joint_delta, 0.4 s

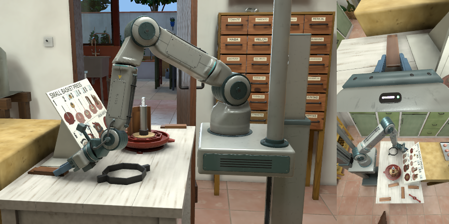R joints -24 54 10 114 -137 54 -18, 624 222 16, 85 -6 -52, -6 -100 1, 37. Torso joints 516. Base. Camera 139 1315 456, 11 -97 -21, -99 -11 0

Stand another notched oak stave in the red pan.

R492484502500523493485489 B500500500
